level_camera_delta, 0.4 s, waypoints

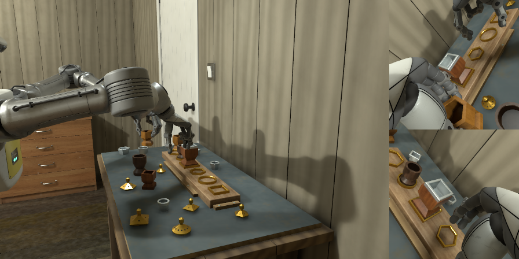R -67 316 1147, 1 100 0, 72 -1 70, 69, tips 12 8 134, 26 93 135, 7 93 136, -11 44 71. L -205 297 1313, -1 100 -1, -98 -1 17, 40, tips 13 -20 134, 26 -76 135, 7 -76 135, -11 -47 60. Base. Camera 1295, 0 21 98, 100 1 0

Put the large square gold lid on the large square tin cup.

R475514426499465501501t500500500i500500500m500500500r500500500 L585471447501477499485t501491499i500504499m500506498r500501501 B500500500
